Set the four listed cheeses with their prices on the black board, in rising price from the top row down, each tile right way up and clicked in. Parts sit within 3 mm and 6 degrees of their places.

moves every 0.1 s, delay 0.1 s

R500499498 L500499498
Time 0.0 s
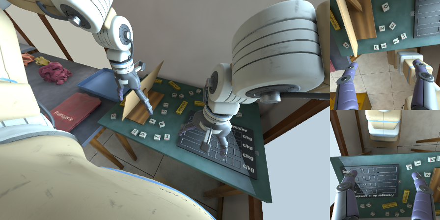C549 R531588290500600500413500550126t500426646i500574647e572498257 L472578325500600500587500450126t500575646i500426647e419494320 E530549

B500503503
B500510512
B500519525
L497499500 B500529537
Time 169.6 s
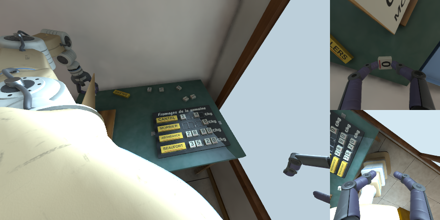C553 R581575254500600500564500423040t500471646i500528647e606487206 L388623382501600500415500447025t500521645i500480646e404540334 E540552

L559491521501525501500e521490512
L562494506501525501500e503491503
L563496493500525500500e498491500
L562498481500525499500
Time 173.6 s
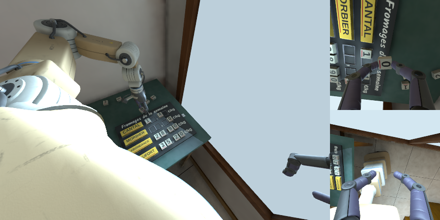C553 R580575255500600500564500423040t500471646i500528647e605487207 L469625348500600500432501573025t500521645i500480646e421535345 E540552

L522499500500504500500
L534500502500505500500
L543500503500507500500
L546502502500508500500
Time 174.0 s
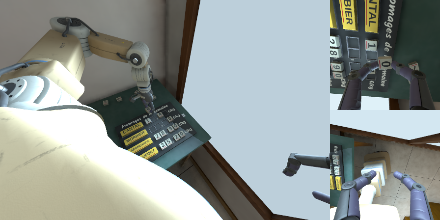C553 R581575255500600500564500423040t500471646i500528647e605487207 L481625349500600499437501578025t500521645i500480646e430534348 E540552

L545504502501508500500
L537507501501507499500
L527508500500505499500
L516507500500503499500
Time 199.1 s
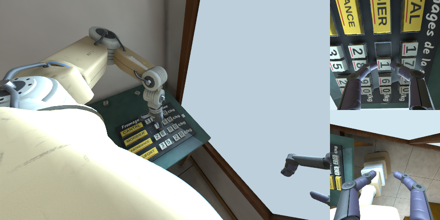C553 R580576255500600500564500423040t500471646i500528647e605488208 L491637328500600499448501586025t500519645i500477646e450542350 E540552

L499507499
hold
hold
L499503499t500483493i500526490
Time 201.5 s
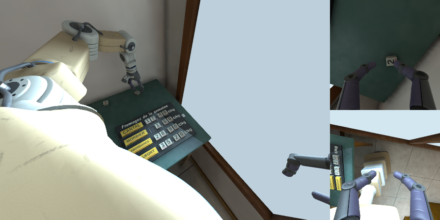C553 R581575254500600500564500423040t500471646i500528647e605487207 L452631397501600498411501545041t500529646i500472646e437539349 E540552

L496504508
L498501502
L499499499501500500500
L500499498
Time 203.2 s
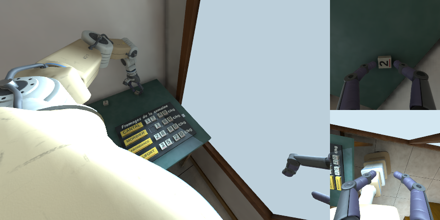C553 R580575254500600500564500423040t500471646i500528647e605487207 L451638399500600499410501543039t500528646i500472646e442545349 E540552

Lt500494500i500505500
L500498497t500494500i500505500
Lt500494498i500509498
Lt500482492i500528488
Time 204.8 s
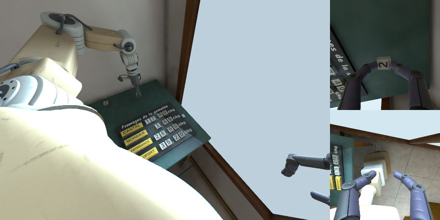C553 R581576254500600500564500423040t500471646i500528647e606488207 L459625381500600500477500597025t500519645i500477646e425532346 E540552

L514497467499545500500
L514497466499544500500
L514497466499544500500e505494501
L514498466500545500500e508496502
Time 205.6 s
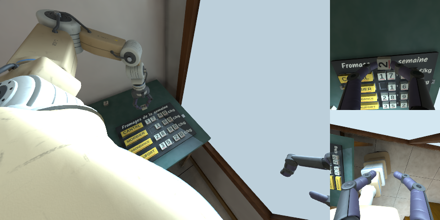C553 R581577255500600500564500423040t500471646i500528647e606488208 L472625352499600500592501540025t500519645i500477646e426530346 E540552

L514502466500545500500
L514503467499545500500
L514505467499544500500e525499506
L513506469500542500500e529501505
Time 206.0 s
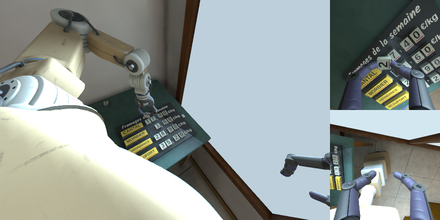C553 R580577255500600500564500423040t500471646i500528647e605488208 L478627338499600500596501473025t500519645i500477646e434531348 E540552

L511507472500538500500e527504504
L510507476499532499500e524506502
L507505483499524500500e519505501
L504503489500515500500e511504501
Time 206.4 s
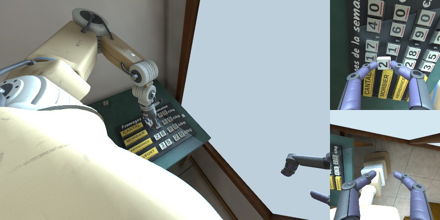C553 R580576255500600500564500423040t500471646i500528647e605488208 L483630326500600501565501424025t500519645i500477646e445531350 E540552

L502501494500508499500e505502500
L501500497
hold
L500499499500500500500
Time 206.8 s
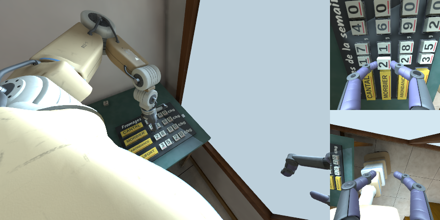C553 R580576255500600500564500423040t500471646i500528647e605488208 L484631323500600500552500415025t500519645i500477646e449532350 E540552

hold
L499499498
L499503498500501500500
L499508497
L500508498
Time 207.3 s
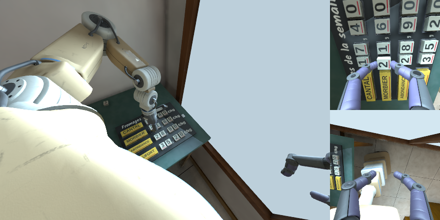C553 R580576255500600500564500423040t500471646i500528647e605488208 L484634323500600500551500414025t500519645i500477646e449534350 E540552

L500506498
L500505498
L500505499e499508500
L500507499e499512499
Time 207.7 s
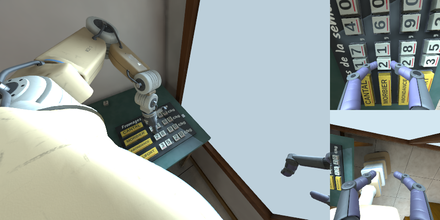C553 R580576255500600500564500423040t500471646i500528647e605488207 L484636322500600500551500414025t500519645i500477646e450536350 E540552

L500508499e498511500
Le499509499
L500506499500501500500
hold
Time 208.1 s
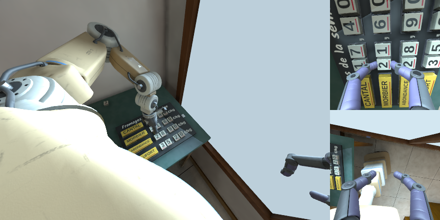C553 R581576255500600500564500423040t500471646i500528647e605488208 L484638323500600501551501414025t500519645i500477645e449539351 E540552

Li500546473
Lt500476488i500537482
L500503498t500491497i500514496
L500500498t500501500i500500501
L499498498t500503500i500498500
L499495498t500505500i500496500
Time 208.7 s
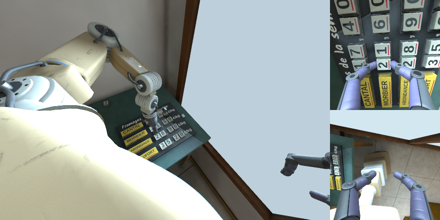C553 R581576255500600500564500423040t500471646i500528647e605488208 L484637323499600501551501414027t500520645i500476646e450539351 E540552

L500489498t500508500i500495500
L500482498t500509500i500493500
L500473499t500519501i500483501
L500468499i500486501
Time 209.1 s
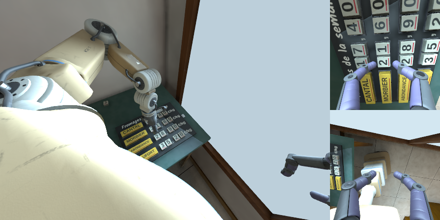C553 R580576255500600500564500423040t500471646i500528647e605488207 L484633322500600500551500414040t500528645i500471646e448536350 E540552

L499476499i500490500
L500486499
hold
L500498499
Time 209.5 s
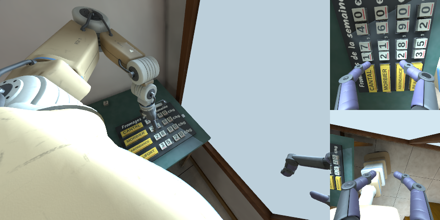C553 R580576255500600500564500423040t500471646i500528647e605488208 L484624322500600500551500414069t500543646i500458647e446530350 E540552

hold
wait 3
L499499500
hold
hold
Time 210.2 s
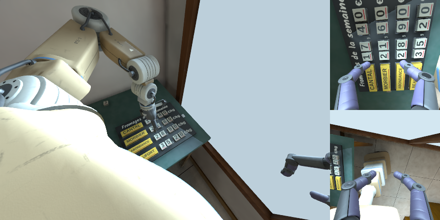C553 R580576255500600500564500423040t500471646i500528647e605488208 L484623323500600500551500414069t500543646i500457646e446529350 E540552

hold
hold
hold
hold
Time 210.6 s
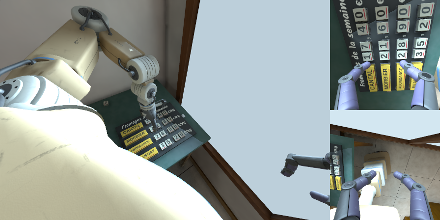C553 R580576255500600500564500423040t500471646i500528647e605488208 L484623323500600500551500414069t500543646i500457646e446529350 E540552

hold
hold
hold
hold
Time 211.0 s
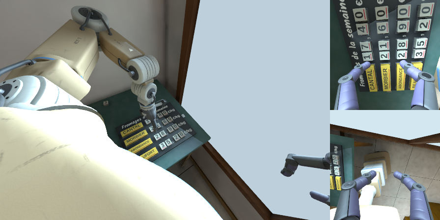C553 R580576255500600500564500423040t500471646i500528647e605488208 L484623323500600500551500414069t500543646i500457646e446529350 E540552

done
